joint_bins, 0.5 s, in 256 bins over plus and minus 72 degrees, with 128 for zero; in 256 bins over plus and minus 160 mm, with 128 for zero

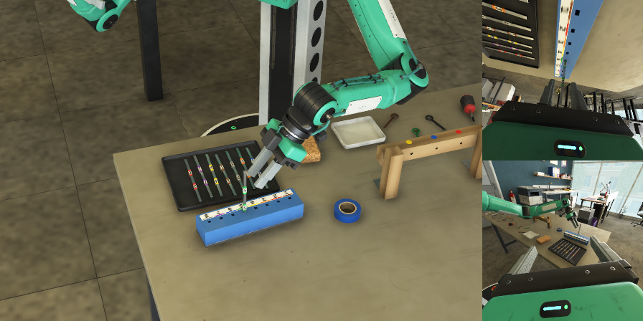R joints 41 24 -10 108 -79 80 -48, 569 -108 1140, 8 98 -18, 97 -3 24, 110. L joints 47 47 -27 82 71 -74 158, 740 406 940, 51 -35 -79, 57 82 0, 31. Torso joints 606. Camera 1829 1075 2074, -64 -42 -65, -55 84 0

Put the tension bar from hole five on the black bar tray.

128 128 128 128 128 128 128 255 127 124 126 124 124 132 128 35 128
